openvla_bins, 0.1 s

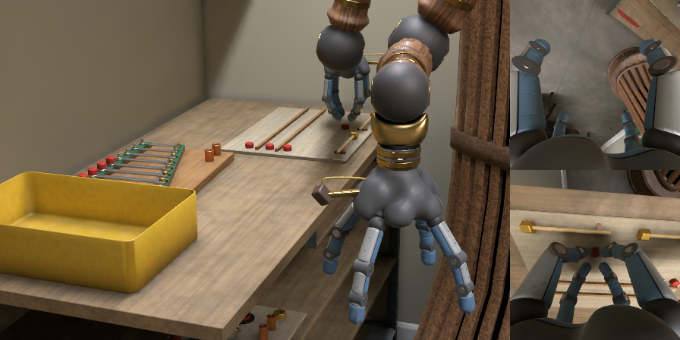R 253 -159 2350, 2 95 32, -89 16 -43, 29, tips 0 -25 179, 25 0 179, 0 24 179, -25 0 178. L 203 162 1233, 3 95 32, -80 -17 57, 195, tips 0 110 179, 110 0 179, 0 -110 179, -110 0 179. Base. Camera 653, -2 -95 -32

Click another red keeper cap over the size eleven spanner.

128 133 130 128 128 128 38 128 128 128 128 128 128 128 128 128 128 128 128 128 128 128 128 128 128 255 128 128 128 128 128 128 128 128 128 128 128 128 128 128 128
